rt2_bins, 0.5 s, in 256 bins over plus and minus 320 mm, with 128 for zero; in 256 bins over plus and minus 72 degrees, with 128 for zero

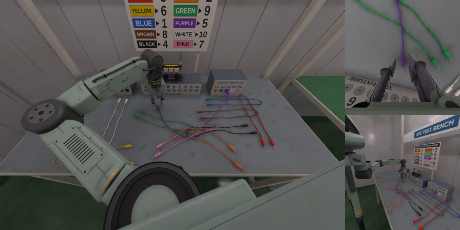R 681 -86 56, 0 0 -100, 0 100 0, 32. Base. Head -18 52. Camera 227 -23 527, 59 -19 -79, -31 -95 0

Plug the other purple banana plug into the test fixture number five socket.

0 128 128 115 128 128 128 198 128 128 128 128 128
